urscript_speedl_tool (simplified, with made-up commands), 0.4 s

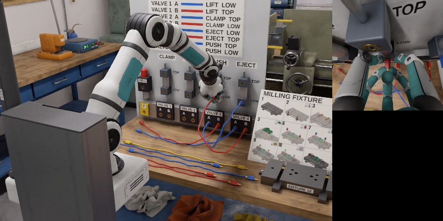R 191 603 1620, 16 77 62, 11 61 -78, 25, tips 0 -25 146, 30 0 148, 2 15 146, 12 -17 93, -14 3 145. Base. Camera 799, -1 38 93, 100 3 0

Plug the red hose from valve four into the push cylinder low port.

speedl(in_tool([-0.002, -0.003, -0.004, 0.00, 0.00, 0.00]), a=5)
rq_move(239)
set_thumb([0.000, 0.003, 0.002])
set_index([-0.017, -0.020, -0.003])
set_middle([0.000, 0.000, 0.000])
set_ring([0.000, 0.000, 0.000])
set_little([0.000, 0.000, 0.000])
set_base([0.000, 0.000, 0.000])
